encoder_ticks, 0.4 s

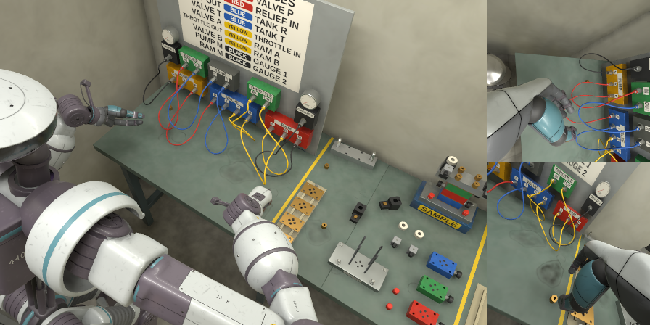R joints 64 84 -74 136 23 -55 75, 509 -340 899, 7 0 -100, 100 -1 7, 34, tips 22 22 153, 22 97 155, 9 54 93. L joints 13 24 5 144 31 -89 138, 544 224 1000, 68 -67 -30, -18 -55 82, 30, tips 22 -33 153, 34 -83 155, 9 -83 154. Torso joints 500. Base. Camera -65 -650 2067, 50 32 -80, 56 -83 2
2779,3009,1203,3601,2311,1422,2897,34,22,22,153,22,97,155,9,54,93,2194,2326,2108,3685,2402,1030,3613,30,22,-33,153,34,-83,155,9,-83,154,500,0,0,2048

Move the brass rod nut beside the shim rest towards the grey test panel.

2748,2997,1190,3573,2283,1446,2910,27,22,24,153,22,90,155,9,54,93,2194,2326,2108,3685,2402,1030,3613,30,21,-33,153,34,-84,155,9,-83,155,500,0,0,2048
